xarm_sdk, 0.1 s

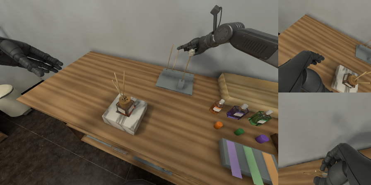R 742 -290 192, 38 75 -54, 71 -61 -35, 9, tips 20 12 124, 20 40 114, 5 34 93, -10 40 66, -21 40 59. L 467 237 269, -13 -75 -64, -92 -15 36, 96, tips 15 12 123, 21 -106 124, 4 -106 125, -13 -107 122, -28 -104 102. Base. Head -4 36. Camera 167 -6 458, 69 -6 -72, -8 -100 1
right.set_servo_cartesian([741.5, -290.1, 191.8, -146.6, -50.0, 22.4])
right.set_gripper_position(84)
right.move_thumb(19.8, 12.5, 124.4)
right.move_index(20.0, 39.9, 113.8)
right.move_middle(5.2, 34.1, 93.4)
right.move_ring(-9.8, 40.4, 66.2)
right.move_little(-21.1, 39.6, 59.2)
left.set_servo_cartesian([467.1, 237.0, 269.3, 151.0, -42.5, -60.1])
left.set_gripper_position(850)
left.move_thumb(15.0, 12.0, 123.1)
left.move_index(21.1, -105.7, 124.2)
left.move_middle(4.0, -106.2, 125.3)
left.move_ring(-12.6, -106.9, 121.5)
left.move_little(-28.2, -104.4, 102.2)
base.move(0.0, 0.0, 0.0)
head.move(-4.4, 36.2)

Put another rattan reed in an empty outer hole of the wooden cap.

right.set_servo_cartesian([747.0, -286.2, 186.2, -146.6, -50.0, 22.3])
right.set_gripper_position(90)
right.move_thumb(19.7, 12.4, 124.4)
right.move_index(20.0, 40.2, 114.0)
right.move_middle(5.2, 33.9, 93.8)
right.move_ring(-9.8, 40.3, 66.0)
right.move_little(-20.8, 39.6, 59.1)
left.set_servo_cartesian([467.0, 236.9, 269.3, 150.9, -42.5, -60.1])
